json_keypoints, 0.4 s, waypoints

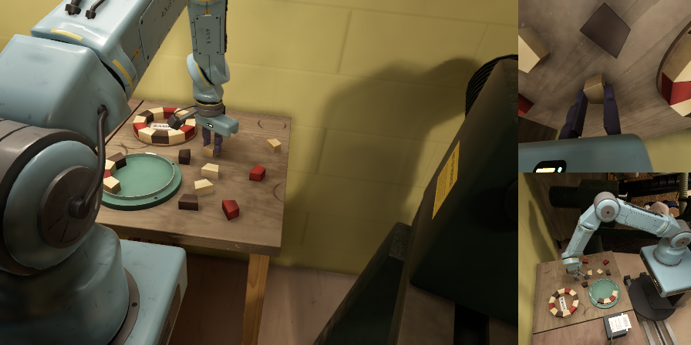R 622 -41 28, 0 0 -100, 51 86 0, 24. Camera -157 -213 513, 81 4 -58, 11 -99 8
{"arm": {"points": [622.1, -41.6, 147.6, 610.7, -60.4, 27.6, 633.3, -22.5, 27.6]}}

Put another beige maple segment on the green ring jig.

{"arm": {"points": [587.4, 23.6, 198.7, 580.8, 16.2, 78.7, 594.6, 31.2, 78.7]}}
